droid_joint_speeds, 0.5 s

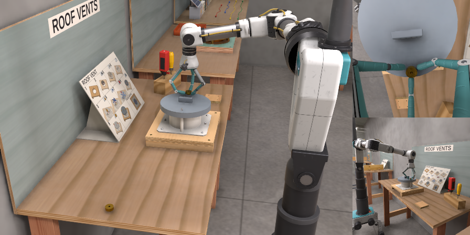R joints 63 82 -73 92 86 -80 42, 461 -624 131, 0 1 -100, 84 -54 -1, 32, tips 0 -23 167, 19 11 167, -19 11 167. Torso joints 474. Base. Camera 134 1033 850, 20 -88 -43, -97 -23 0

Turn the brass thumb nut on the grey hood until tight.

[0.03, 0.00, -0.04, -0.01, 0.01, 0.00, -2.01, 0.81, 0.000, 0.000, 0.000, 0.000, 0.000, 0.000, 0.000, 0.000, 0.000, 0.001, 0.000, 0.000, 0.000]
